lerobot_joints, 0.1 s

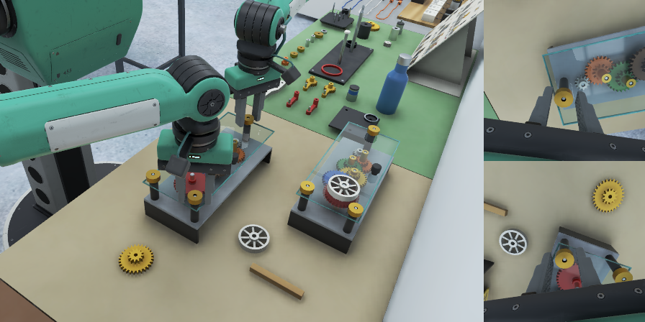R joints 94 43 -93 107 -87 89 -58, 561 -184 109, 0 0 -100, -85 -52 0, 33. L joints 92 30 -90 110 92 -90 58, 513 69 109, 0 0 -100, -39 -92 0, 33. Torso joints 504. Base. Camera 843 -570 605, -35 67 -65, 85 52 9
{"right_j1.pos": 94.5, "right_j2.pos": 42.7, "right_j3.pos": -93.4, "right_j4.pos": 106.8, "right_j5.pos": -87.3, "right_j6.pos": 88.8, "right_j7.pos": -57.6, "right_grip.pos": 30, "left_j1.pos": 91.9, "left_j2.pos": 29.7, "left_j3.pos": -89.9, "left_j4.pos": 110.1, "left_j5.pos": 91.7, "left_j6.pos": -90.4, "left_j7.pos": 57.6, "left_grip.pos": 30, "t1.pos": 504.2, "forward.pos": 0.0, "left.pos": 0.0, "turn_left.pos": 0.0}

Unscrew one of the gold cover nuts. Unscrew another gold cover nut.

{"right_j1.pos": 94.1, "right_j2.pos": 42.8, "right_j3.pos": -93.2, "right_j4.pos": 106.7, "right_j5.pos": -87.3, "right_j6.pos": 88.9, "right_j7.pos": -30.3, "right_grip.pos": 30, "left_j1.pos": 91.1, "left_j2.pos": 29.8, "left_j3.pos": -89.0, "left_j4.pos": 110.1, "left_j5.pos": 91.2, "left_j6.pos": -91.1, "left_j7.pos": 30.1, "left_grip.pos": 30, "t1.pos": 504.2, "forward.pos": 0.0, "left.pos": 0.0, "turn_left.pos": 0.0}
